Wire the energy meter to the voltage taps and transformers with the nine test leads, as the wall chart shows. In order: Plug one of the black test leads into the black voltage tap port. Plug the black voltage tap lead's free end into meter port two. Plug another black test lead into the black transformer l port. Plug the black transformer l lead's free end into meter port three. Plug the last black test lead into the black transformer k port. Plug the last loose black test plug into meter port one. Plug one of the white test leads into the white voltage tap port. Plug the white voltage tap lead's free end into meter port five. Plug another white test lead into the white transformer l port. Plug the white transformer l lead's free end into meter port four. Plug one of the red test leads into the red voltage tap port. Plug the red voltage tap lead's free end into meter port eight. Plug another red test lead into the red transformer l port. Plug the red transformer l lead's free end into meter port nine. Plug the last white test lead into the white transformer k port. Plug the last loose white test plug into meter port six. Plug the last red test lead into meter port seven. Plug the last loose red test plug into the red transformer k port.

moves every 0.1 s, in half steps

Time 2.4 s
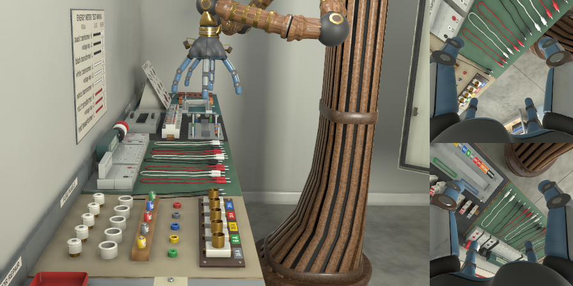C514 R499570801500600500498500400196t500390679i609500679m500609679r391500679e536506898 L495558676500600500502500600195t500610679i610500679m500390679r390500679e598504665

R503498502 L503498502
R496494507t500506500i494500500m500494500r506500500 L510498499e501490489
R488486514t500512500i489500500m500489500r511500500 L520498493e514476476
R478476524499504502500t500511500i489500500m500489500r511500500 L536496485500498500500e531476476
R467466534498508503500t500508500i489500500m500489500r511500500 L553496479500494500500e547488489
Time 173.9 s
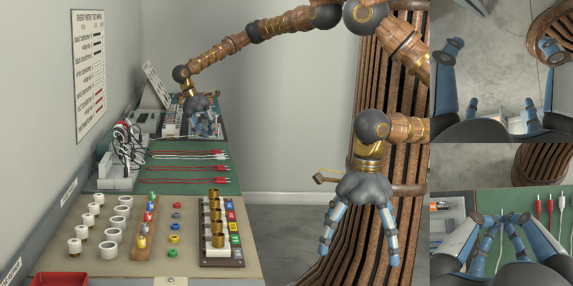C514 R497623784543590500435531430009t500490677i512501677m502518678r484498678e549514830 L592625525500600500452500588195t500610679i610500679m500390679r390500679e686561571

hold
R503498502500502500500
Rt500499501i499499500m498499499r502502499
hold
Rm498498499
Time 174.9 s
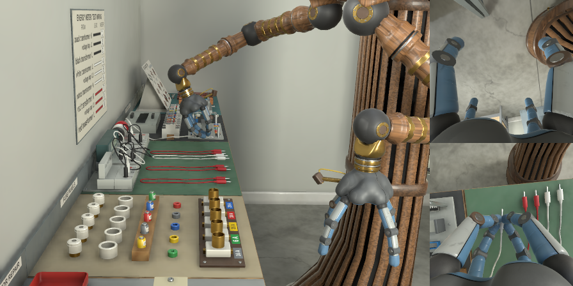C514 R495621776545589497433532433010t500489677i512501677m502519677r484498677e544516827 L592625526500600500452500588195t500610679i610500679m500390679r390500679e686561571

R483500436500506496500e458510468
R488506448t500501500e471512475
R493510464e481514480
R497512480t500503499i496500498m498495497r505502497e489512487
R500508491t500501500i499500500m498498499r502502499
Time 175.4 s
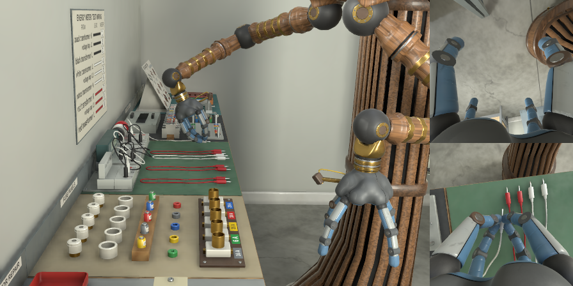C514 R491624763547588496432534435010t500489677i512501677m502519677r484498677e537519820 L592625525500600500452500588195t500610679i610500679m500390679r390500679e686561571

R501504498
hold
Ri498499499
Rt500503498i495499497m498494497r506502497
hold
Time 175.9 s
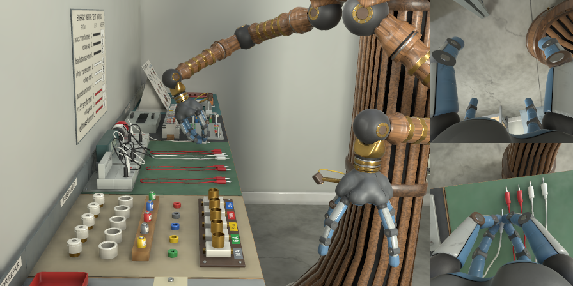C514 R491624763547588496432533435010t500489677i512501677m502519677r483498678e537519820 L592625525500600500452500588195t500610679i610500679m500390679r390500679e686561571

Rt500501500i499499499m498498499r502502499
Rt500499500
Ri499499500
hold
Rt500501500
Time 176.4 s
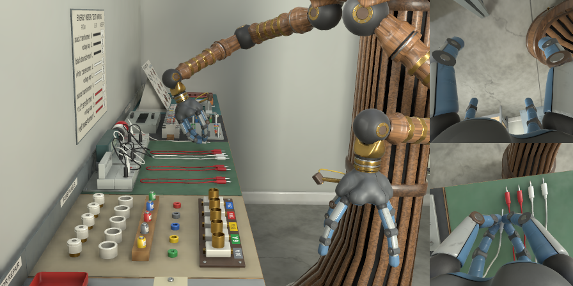C514 R491624763547588496432533435011t500488677i512501677m502519677r483498678e537519820 L592625525500600500452500588195t500610679i610500679m500390679r390500679e686561571

Rt500503499i496499498m498494498r506502498
Rm498495498r505502498
R508498498t500501500i499499499m498498499r502502499
R517498494
R531500490
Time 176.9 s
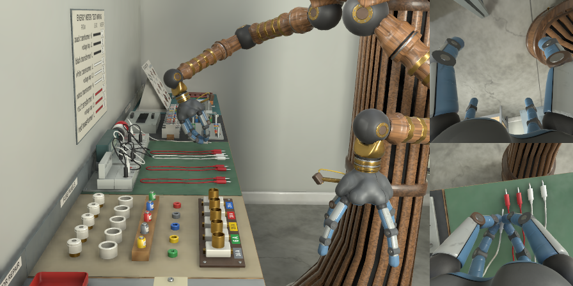C514 R493624762547588496432533435011t500489678i512501677m501519678r483498678e537520820 L592625525500600500452500588195t500610679i610500679m500390679r390500679e686561571

R542502487m499497499r503503499
R550504484498502499500
R556506481e524504515
R554510482e520502513
R542512487
